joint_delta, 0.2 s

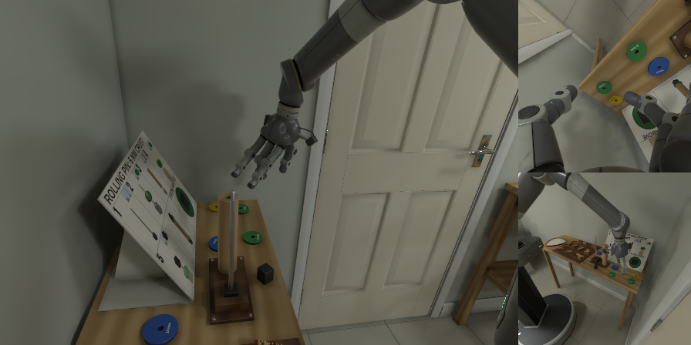R joints -8 42 -21 85 9 56 -132, 728 -58 181, 17 4 -98, -10 100 3, 73, tips 0 -56 176, 30 125 157, 0 40 170, -30 125 157. Torso joints 855. Camera 192 526 526, 65 -64 -41, -69 -73 5

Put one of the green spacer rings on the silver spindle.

R520559528448533452500490t500510495i500500500m500499496r500500500
